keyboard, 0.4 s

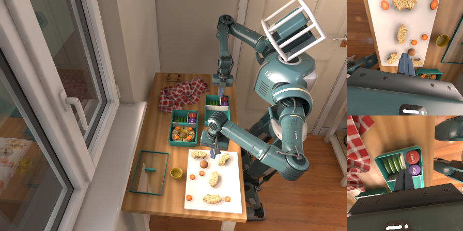R 239 1015 1209, -2 100 -4, 99 2 -10, 3. L 143 947 728, -1 100 1, -96 -1 29, 0. Base. Camera 1099, -2 70 72, 100 3 0

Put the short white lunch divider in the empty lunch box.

R> d1 f14 s2 i3 x3
